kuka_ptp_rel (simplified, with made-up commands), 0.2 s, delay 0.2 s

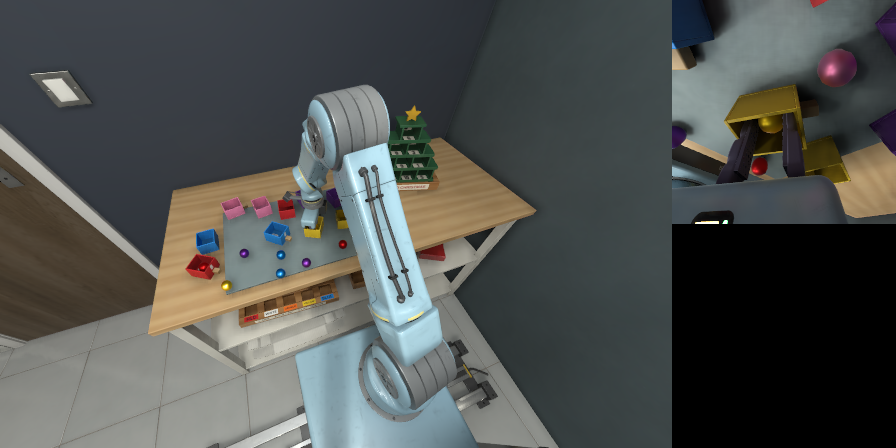R joints -10 34 -4 109 -7 43 110, 540 60 40, 0 0 -100, 89 -45 0, 29. Torso joints 440. Base. Camera 15 160 625, 63 -21 -75, -32 -95 0

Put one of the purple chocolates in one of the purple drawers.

PTP_REL {A1 -0.56, A2 -2.47, A3 -0.07, A4 0.22, A5 -1.06, A6 2.65, A7 -1.03}
GRIP(34.4)
